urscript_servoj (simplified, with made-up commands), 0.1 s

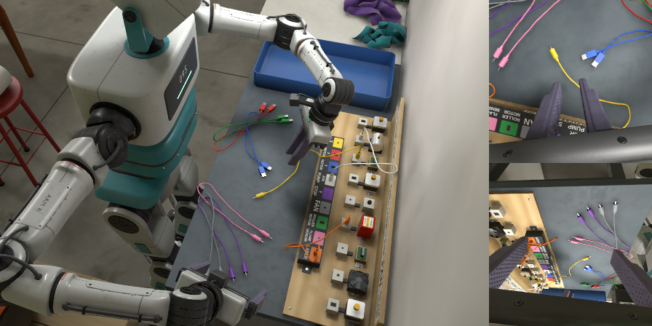R joints 28 100 -33 104 132 -73 -76, 373 -378 211, 12 56 -82, -98 21 0, 128. L joints 78 18 -75 81 97 -102 84, 425 44 146, -32 -11 -94, -34 94 0, 28. Torso joints 401. Base. Camera 484 -726 1124, -15 58 -80, 97 26 1
right: servoj([0.4906, 1.7507, -0.5715, 1.8197, 2.3060, -1.2755, -1.3306])
right: rq_move(0)
left: servoj([1.3554, 0.3212, -1.3058, 1.4191, 1.6858, -1.7840, 1.4606])
left: rq_move(200)
set_torso([0.401])
set_base([0.000, 0.000, 0.0000])

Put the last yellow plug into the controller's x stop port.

right: servoj([0.4917, 1.7519, -0.5712, 1.8193, 2.3081, -1.2770, -1.3310])
left: servoj([1.1898, 0.3309, -1.2652, 1.3430, 1.8130, -1.6866, 1.5586])
